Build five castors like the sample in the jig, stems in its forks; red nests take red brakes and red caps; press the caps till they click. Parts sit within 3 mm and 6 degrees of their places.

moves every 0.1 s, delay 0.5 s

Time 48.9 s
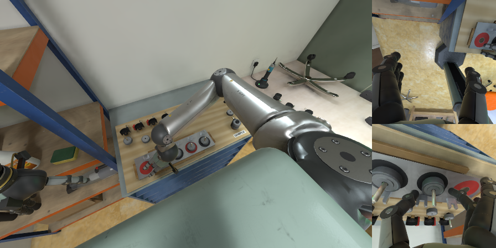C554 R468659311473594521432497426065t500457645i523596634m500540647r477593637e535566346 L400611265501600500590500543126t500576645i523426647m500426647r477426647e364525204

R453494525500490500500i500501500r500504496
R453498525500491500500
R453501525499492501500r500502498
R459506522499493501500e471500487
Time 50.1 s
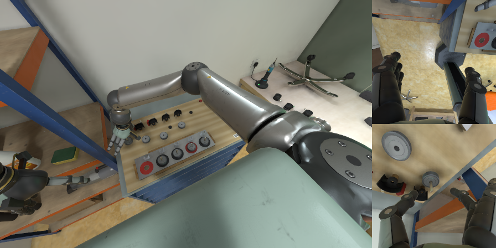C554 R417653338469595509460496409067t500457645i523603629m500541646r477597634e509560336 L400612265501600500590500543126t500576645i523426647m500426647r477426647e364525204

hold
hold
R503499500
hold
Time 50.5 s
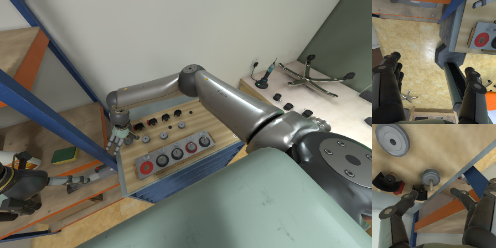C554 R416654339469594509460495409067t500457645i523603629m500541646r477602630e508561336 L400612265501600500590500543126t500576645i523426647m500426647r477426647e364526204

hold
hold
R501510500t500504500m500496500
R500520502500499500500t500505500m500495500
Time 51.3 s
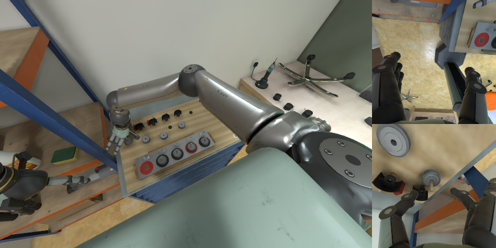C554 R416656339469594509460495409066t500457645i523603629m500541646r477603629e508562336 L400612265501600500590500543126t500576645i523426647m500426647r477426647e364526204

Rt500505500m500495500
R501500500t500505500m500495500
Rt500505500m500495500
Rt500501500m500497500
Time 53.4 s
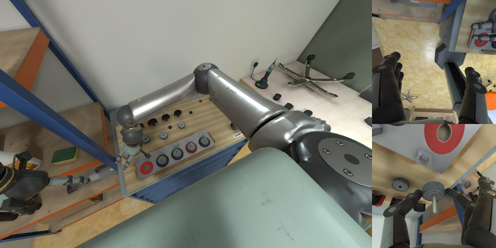C554 R441653311469594514448495415046t500467645i523589639m500530646r477591638e521563342 L400612265501600500590499543126t500576645i523426647m500426647r477426647e364526204

hold
hold
R502505499
R502512499501500501500
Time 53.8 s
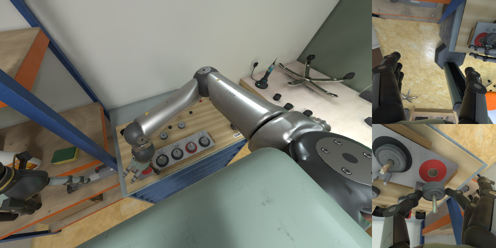C554 R449656301470594514445495416046t500467645i523588639m500530646r477589639e520567341 L400612265501600500590500543126t500576645i523426647m500426647r477426647e364526204

R502514499502500501500
R502512499
R502508499
R501505500
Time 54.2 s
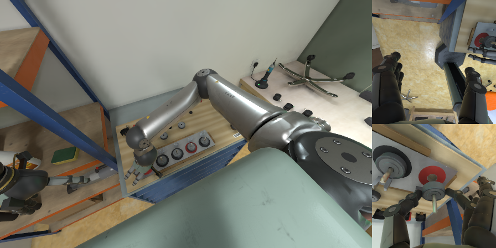C554 R450657300470594514445495416046t500467645i523588639m500530646r477589639e520568341 L400612265501600500590500543126t500576645i523426647m500426647r477426647e364526204

R501504500
R502504499
R502502499
hold
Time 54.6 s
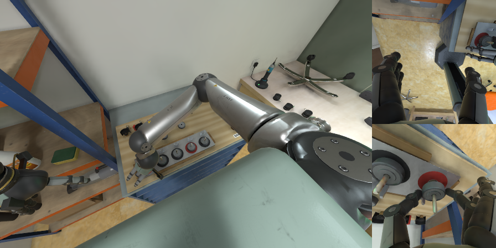C554 R450663300469594516445496416046t500467645i523588639m500530646r477589639e520571340 L400612265501600500590500543126t500576645i523426647m500426647r477426647e364526204

R501499500
hold
Rt500503499m500495499
R501501499t500501500m500498500
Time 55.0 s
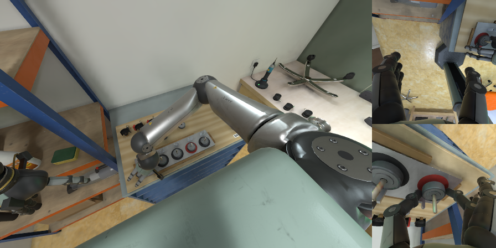C554 R450665300469594516445496416046t500467645i523588639m500530646r477589639e521573340 L400612265501600500590500543126t500576645i523426647m500426647r477426647e364526204

R501503499t500499500m500501500
hold
Rt500499500m500501500
R501500500t500498500m500501500
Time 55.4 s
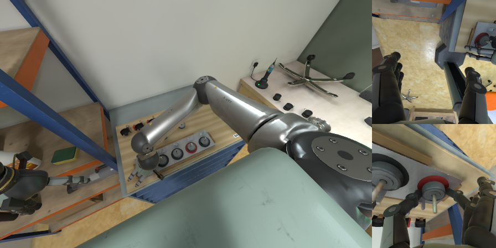C554 R450665300469594516445496416046t500467645i523588639m500530646r477589639e521573340 L400612265501600500590500543126t500576645i523426647m500426647r477426647e364526204

R501499500t500496500m500503500
R502495500t500492500i500505497m500507500r500504497
R502489500t500490500i500508495m500509500r500509494
R501481499t500493500i500509494r500510493
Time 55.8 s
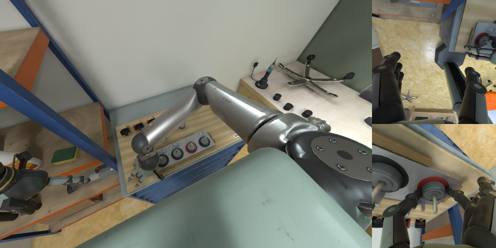C554 R450666300469594516445496416049t500466645i523588639m500532647r477589639e521573340 L400612265501600500590500543126t500576645i523426647m500426647r477426647e364526204

R501474499t500497500i500508494r500508494e496482503
R501474499i500507495r500505496e495480502
R501477500i500505496e495478502
R501486499r500502498e496485501
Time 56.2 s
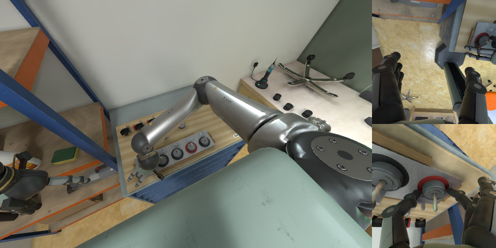C554 R450664300469594516445496416060t500460645i523592637m500538647r477593637e521572340 L400612265501600500590500543126t500576645i523426647m500426647r477426647e364526204

Re497494499
Ri500502498
Rr500503498
R502499501t500502500i500503497m500498500r500502498
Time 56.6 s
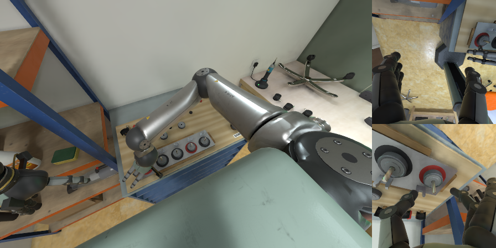C554 R450654300469594516445496416067t500457645i523602630m500541647r477602630e519564341 L400612265501600500590500543126t500576645i523426647m500426647r477426647e364526204

R503498505t500505500m500495500r500502498
R504497510t500509500m500491500
R506495520t500511500m500489500
R509494531500499501500t500512500m500488500
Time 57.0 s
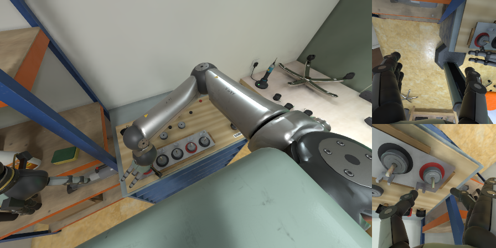C554 R450652300469594516445496416067t500457645i523600632m500541647r477601631e518562341 L400612265501600500590500543126t500576645i523426647m500426647r477426647e364526204

R512493541t500512500m500488500
R513493546499498502500t500512500m500489500
R513493548499498502500t500503499i500503498m500495499r500499501e546492510
R514494548499498502500t500501500i500503497m500499500r500501500e542491506
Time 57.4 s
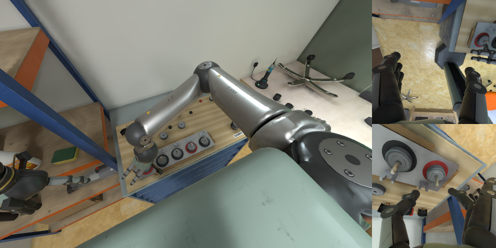C554 R452651307469594516446496416049t500466645i523599632m500532647r477602629e523561343 L400612265501600500590499543126t500576645i523426647m500426647r477426647e364526204

R514495549500497502500t500502500m500498500
R514496549500497502500t500501500m500498500
R513497550499498502500t500504499i500497503m500494498r500497502
R513498550499498502500t500502500i500501499m500499500r500500499
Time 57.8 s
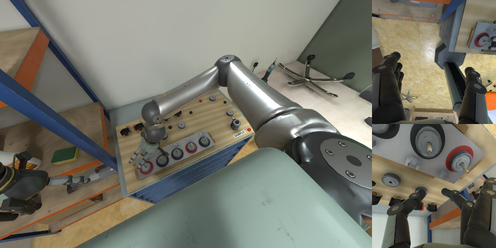C554 R456649324467593514448494415028t500476645i523600632m500521647r477602629e542558348 L400612265501600500590500543126t500576645i523426647m500426647r477426647e363526204

R514500550499497503500t500501500i500501500m500498500r500501499
R514501549499497503500t500503499i500498501m500496499r500501499e514497499
R513503548499497502500t500501501i500502498m500501501r500504496
R512504548500498502500t500502500i500500499m500497500r500503497
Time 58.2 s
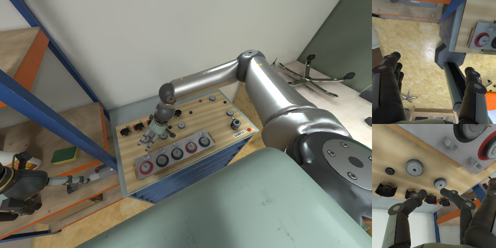C554 R462647347464592512451492413025t500477645i523602630m500519646r477601630e558556349 L400612265501600500590499543126t500576645i523426647m500426647r477426647e363526204

R512508545500498502500t500499501i500502498m500503501r500505496
R512511540t500500501r500502498
R509510529500499501500r500503497
R505507517t500501500r500504496
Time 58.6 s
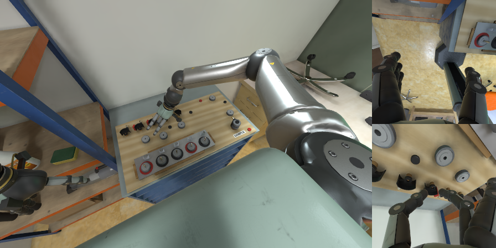C554 R467647369460591508456488411020t500479644i523600631m500516646r477598633e564554348 L400611265501600500590500543126t500576645i523426647m500426647r477426647e363525203

R502503506r500503498
hold
R501499499r500504496
hold
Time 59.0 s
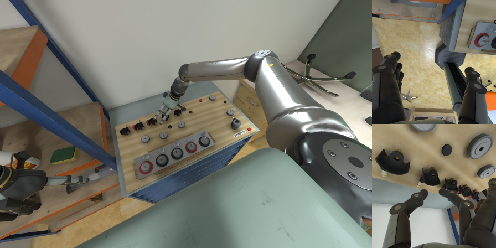C554 R472651386458590506458487410022t500479645i523602629m500519646r477598633e564556348 L400611265501600500590500543126t500576645i523426647m500426647r477426647e363525203

R501501499t500502500m500499500
R502508499500501500500t500505500m500495500
R502515499499502499500t500505500
R502518499499502499500t500505500m500495500
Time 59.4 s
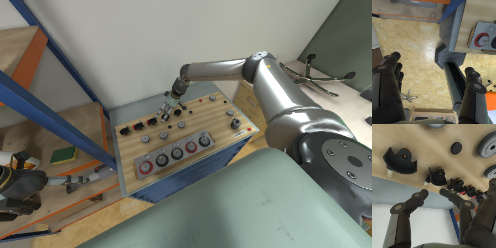C554 R472652388458590507459487410022t500479645i523602629m500519646r477600631e563557348 L400611265501600500590500543126t500576645i523426647m500426647r477426647e364525203

R501517499t500505500m500495500
R501513498t500505500m500495500
R501507499t500505500m500495500
Rt500505500m500495500
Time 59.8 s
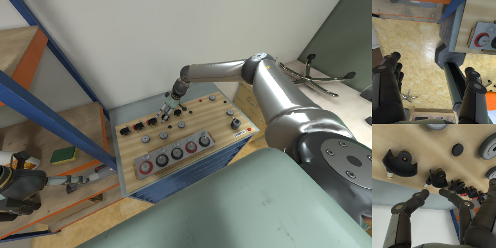C554 R472656388459591507457487411015t500483645i523602629m500516647r477602629e562559348 L400611265501600500590500543126t500576645i523426647m500426647r477426647e363525203

Rt500505500m500495500
Rt500503500m500497500
Rt500509495i500499502m500486492r500498502
Rt500518489i500496503m500472482r500495504
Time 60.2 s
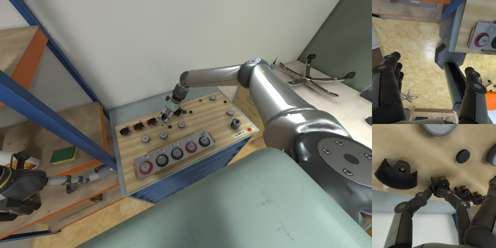C554 R473662388459591507456487411003t500489645i523602629m500510647r477602629e561562348 L400611265501600500590500543126t500576645i523426647m500426647r477426647e364525203

Rt500525484i500494505m500464474r500494505
R501494499i500494505r500494505
R502489498t500523486i500494505r500494505
R507481495i500493505r500493505
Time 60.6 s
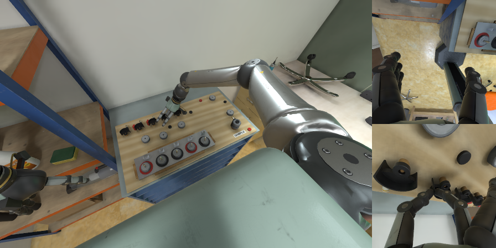C554 R473662388459591507456487411000t500492645i523602630m500507646r477602630e561563348 L400611265501600500590500543126t500576645i523426647m500426647r477426647e364525203

R515476490i500493504r500493504
R527476482i500493504r500493504
R538480474i500493504r500493504
R543484471500500501500i500493504r500493504e547489488
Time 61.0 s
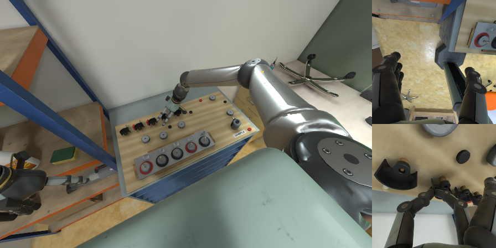C554 R473659387459591507456487411000t500493644i523595636m500506646r477594636e562561348 L400611265501600500590500543126t500576645i523426647m500426647r477426647e364525203

R544487470i500494503r500493504e547490484
R544490469500500500500i500494503r500494503
R544492469
R545493469500500500500i500496502r500497501
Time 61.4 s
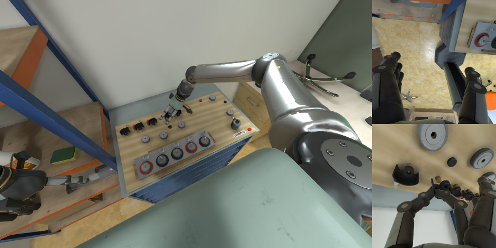C554 R483651380459591507456487411000t500493644i523587640m500506646r477587640e577556346 L400611265501600500590499543126t500576645i523426647m500426647r477426647e364525203

R546494469
R545496469
R544497469
R541498471
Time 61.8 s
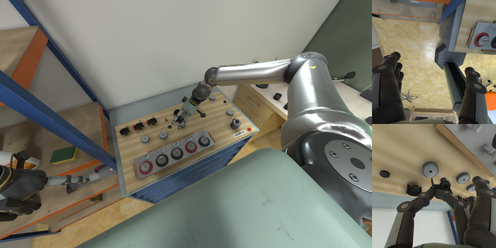C554 R502646367458591508456487411000t500493644i523580644m500506646r477580644e598553336 L400611265501600500590500543126t500576645i523426647m500426647r477426647e363525203

R536500474500500500500
R525501482
R515501489
R506500495
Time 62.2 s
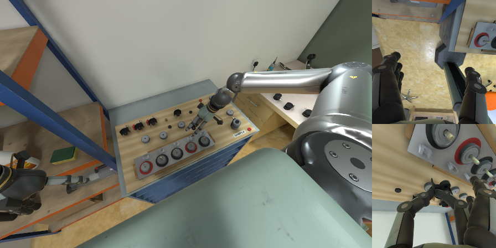C554 R524644352458590508456487411000t500493644i523578645m500506646r477578645e617553321 L399611265501600500590500543126t500576645i523426647m500426647r477426647e363525204

hold
R500499499
hold
hold
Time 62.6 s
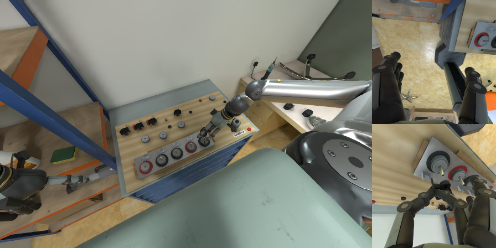C554 R534644346458590508455487411000t500493644i523578645m500506646r477578645e626553308 L399611265500600500590500543126t500576645i523426647m500426647r477426647e363525204

hold
hold
R499500499
hold
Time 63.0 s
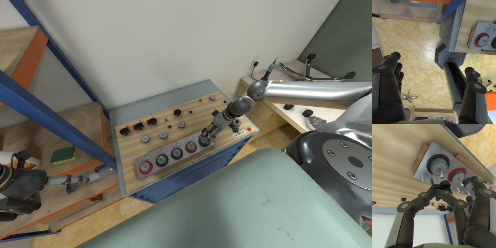C554 R534644345458590508456487411000t500493644i523578645m500506646r477578645e627553308 L399611265501600500590500543126t500576645i523426647m500426647r477426647e363525204

hold
hold
R500504499499500502500
R501508499498500503500
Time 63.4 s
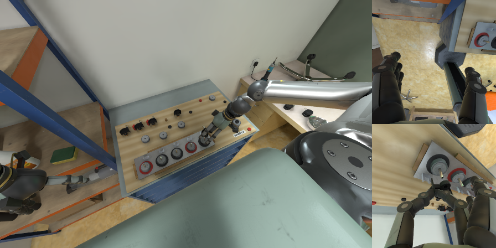C554 R534645345458590508456487411000t500493644i523578645m500506646r477578645e627553308 L399611265500600500590500543126t500576645i523426647m500426647r477426647e363525204

R501510499499501503500
R501509499500501503500
R501507499
R501506499
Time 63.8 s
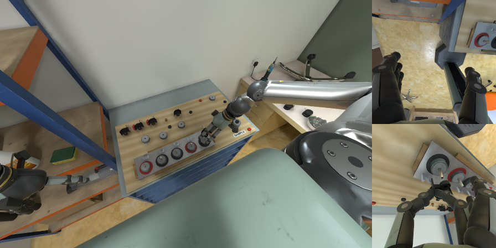C554 R534645345457590507456486411000t500493644i523578645m500506646r477578645e627553308 L399611265501600500590500543126t500576645i523426647m500426647r477426647e363525204

R500506499
R500505499
R500503499
hold
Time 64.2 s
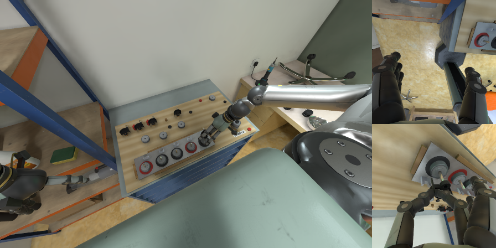C554 R534650345454588507455484412000t500493644i523578645m500506646r477578645e627554307 L399611265500600500590500543126t500576645i523426647m500426647r477426647e363525204

hold
hold
R500504499t500512494m500480489
R500508499t500501500m500499500
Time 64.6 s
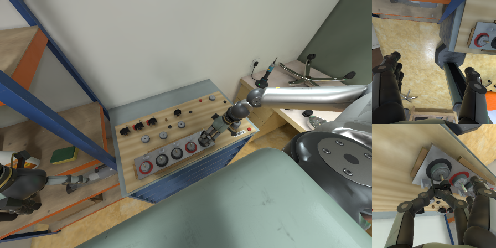C554 R534652345454589507455484412000t500493644i523578645m500506646r477578645e626554308 L399611265501600500590500543126t500576645i523426647m500426647r477426647e363525204

R500509499t500499500m500501500
R500507499
R501503499t500499499m500500499
R501499500i500502499m500500499r500502499
R500495500500500500500t500495500i500503499m500504500r500503499
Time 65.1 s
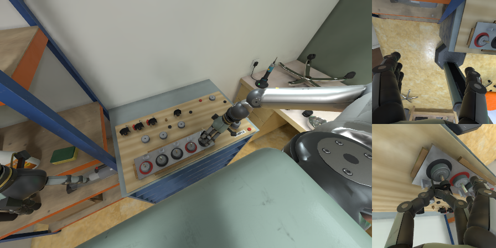C554 R534654345454589507455484412000t500492644i523578645m500506646r477578645e626555309 L399611265500600500590500543126t500576645i523426647m500426647r477426647e363525204

R499491501t500489501i500512494m500509500r500513493
R496488504i500514492m500510500r500517490
R492488509i500514492m500507501r500516490
R485490518500499499500i500513491r500512491
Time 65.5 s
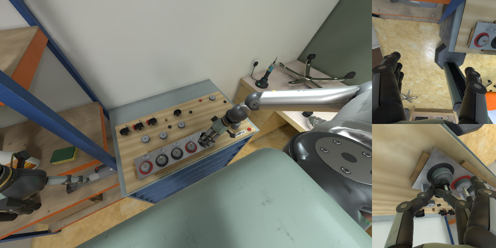C554 R534656345454589507455484412001t500491644i523578645m500509646r477578645e625555310 L399611265501600500590500543126t500576645i523426647m500426647r477426647e363525204

R477493527i500510492m500501500r500508494e477499531
R472496532500499499500r500505496e471497535
R470497537501499499500i500504496e467498535
R468498538501499499500e464500534
